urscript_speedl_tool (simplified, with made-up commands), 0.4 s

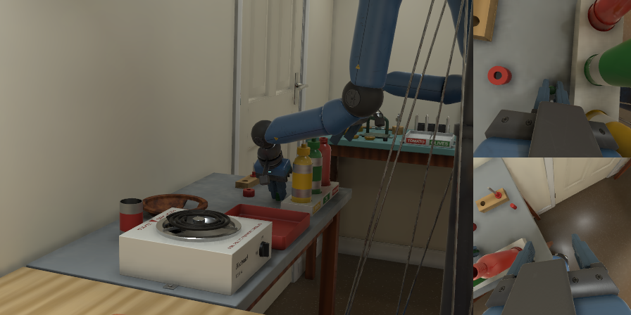R 347 368 2089, -37 86 34, 65 -2 76, 76. L 135 498 1865, 23 87 44, 89 0 -46, 15. Base. Camera 521, 0 21 98, 100 -2 0

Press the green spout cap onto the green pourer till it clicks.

right: speedl(in_tool([0.000, 0.000, 0.000, 0.00, 0.00, 0.00]), a=5)
right: rq_move(48)
left: speedl(in_tool([0.038, 0.001, -0.067, 0.00, 0.00, 0.00]), a=5)
left: rq_move(254)
set_base([0.000, 0.000, 0.000])
